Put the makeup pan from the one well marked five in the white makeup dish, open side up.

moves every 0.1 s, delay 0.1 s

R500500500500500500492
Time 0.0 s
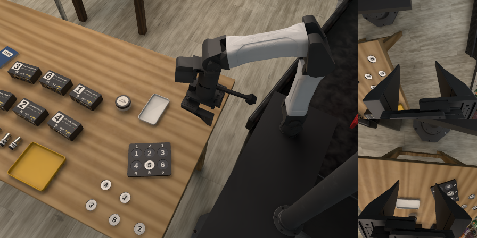C559 R529699375500600499449499414075 L455700246501600499449500414075

R490503498501501502500
R474508496502501505489
R457514490503501506500
R442521484504500507492
R431527477505499508500
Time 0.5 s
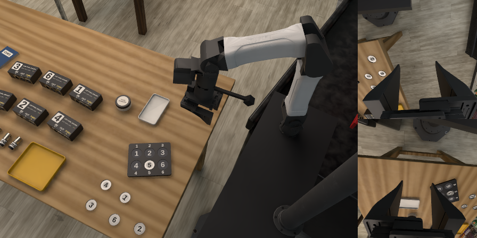C559 R526700374499600500449499414052 L455700246501600499449500414075

R428532473505499508500
R430533470505498507500
R432533469505498506500
R433533469504498506500
R434534470504498506500
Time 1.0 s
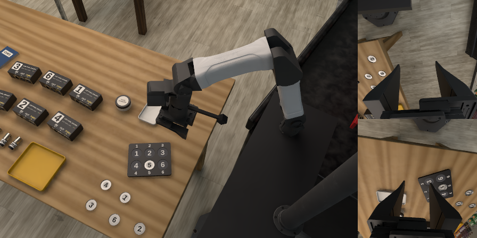C559 R506710365494600503453500412052 L455700246501600499449500414075

R439536471505498504500
R446539472505498501500
R452541474505498500500
R457541477505498500500
R467539481504498499500
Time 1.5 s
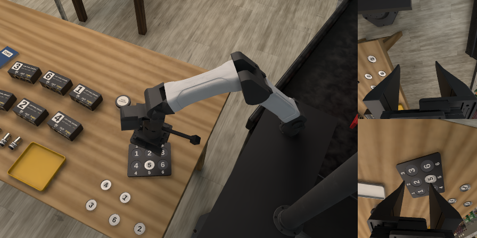C559 R485721355489599506457501410052 L455700246501600499449500414075

R475536485
R483530489503500499500
R489523493502500500500
R495517496
hold
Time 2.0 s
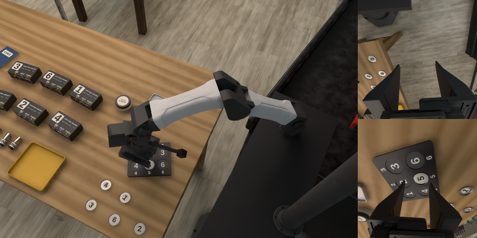C559 R477731350488599508459502409052 L455700246501600499449500414075

R497507498
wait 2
R492509496501501502500
R485513492500501505500
R485519491
R490527492500500503500
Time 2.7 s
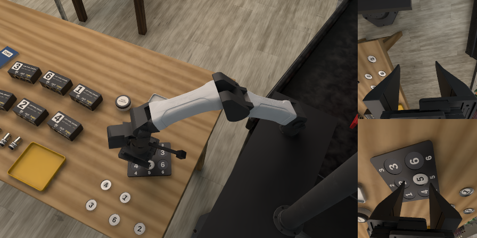C559 R476731350487599508458502409052 L455700246501600499449500414075

R493523493500500503500
R493511495500500504500
R495504497500501504500
R498502498
R499499498
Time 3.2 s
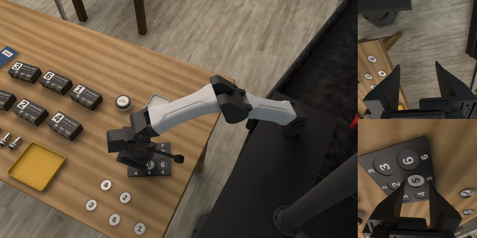C559 R474735348484598508459500409052 L455700246501600499449500414075

hold
hold
R499499498500501502497
hold
R499499498500501501497
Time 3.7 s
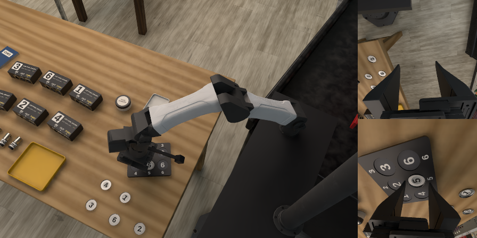C559 R474735348483598508459500409049 L455700246501600499449500414075

hold
R499499497500501501497
hold
R499499497500500501497
hold
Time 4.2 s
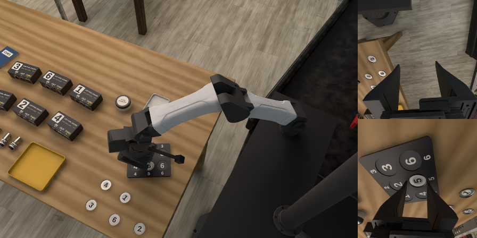C559 R474735348483598508458500409040 L455700246501600499449500414075

R499499497500500501497
hold
R499499497500500501497
hold
R501498498500501500497
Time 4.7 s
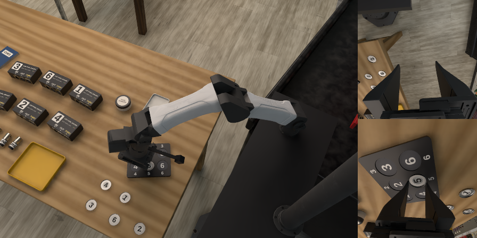C559 R474735348483598508458500409035 L455700246501600499449500414075

R510494502500501497500
R518488505499502493500
R520478505
R519467505499502495500
R513456502498501499500
R503449500498501504500
R497453499
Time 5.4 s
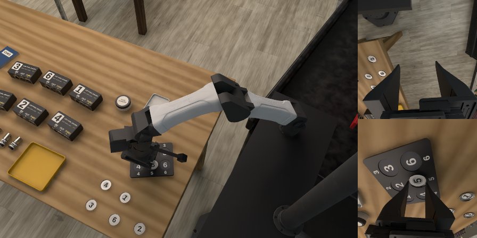C559 R477733349488599508458503409035 L455700246501600499449500414075

hold
hold
R497482499
hold
hold
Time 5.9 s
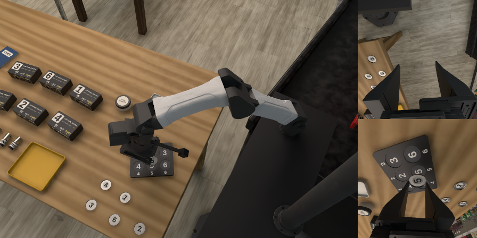C559 R477725349485599508458501409035 L455700246501600499449500414075

R495489509498498504500
R493492520498496504500
R493492536498495504500
R494490553
R494489567
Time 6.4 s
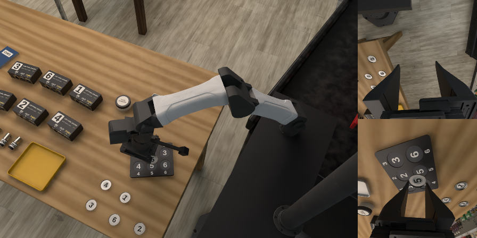C559 R477725351486599507459500409035 L455700246501600499449500414075

R495487575
R495486577
R495488576
R494496572
R492505569498495503500
